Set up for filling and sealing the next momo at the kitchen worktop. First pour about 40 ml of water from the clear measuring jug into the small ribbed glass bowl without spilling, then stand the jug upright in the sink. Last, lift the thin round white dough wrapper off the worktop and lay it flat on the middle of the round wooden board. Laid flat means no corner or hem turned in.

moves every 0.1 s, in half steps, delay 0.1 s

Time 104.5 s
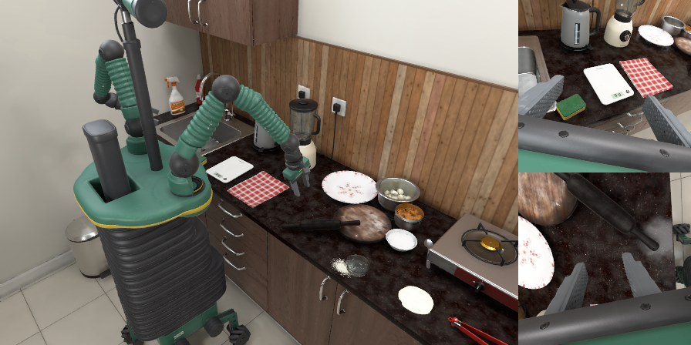C534 R542737566523595521431531435050e469617548 L371703675585549517520500402110e347609634

B498425500
B498426500
B498427500
B498428500
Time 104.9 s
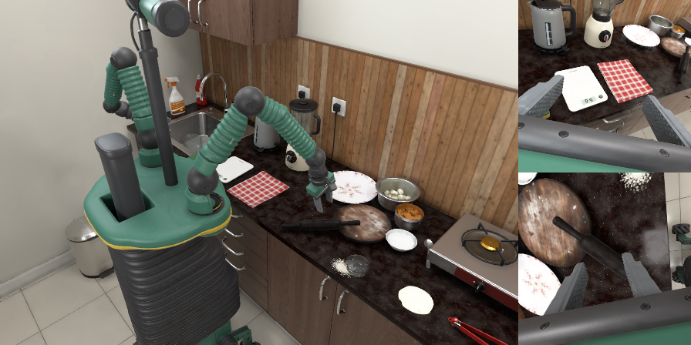C534 R562737540523595521431531435050e490617522 L391703649585549517520500402110e367609608

B498429499
B499430499
B499432500
B498435500
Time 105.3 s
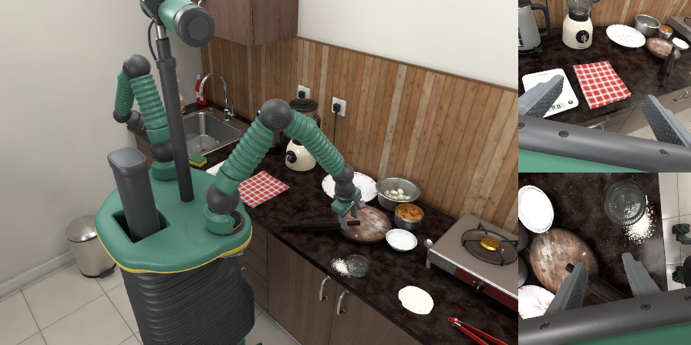C534 R581737515523595521431531435050e509617498 L410703625585549517520500402110e387609584

B498438500
B498440500
B499443500
B499447500
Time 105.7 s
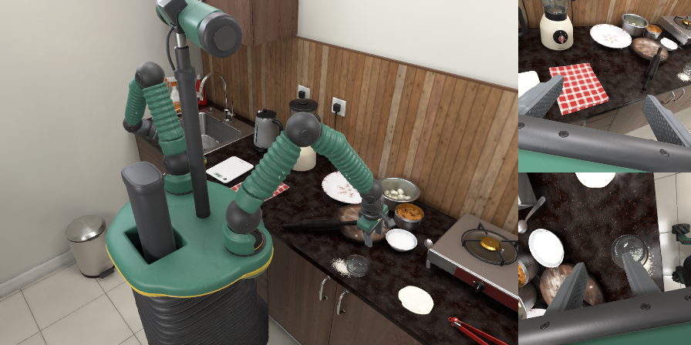C534 R598737494522595521430531435050e526617476 L427703603585549517520500402110e404609562

B499450500
B498453500
B499457499
B499462499
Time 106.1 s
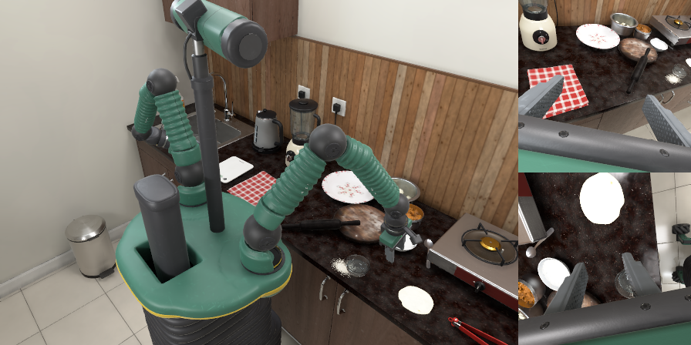C534 R611737477522595521430531435050e540617458 L441703586585549517520500402110e417609544

B499466500
B499471500
B500475500
B500480500
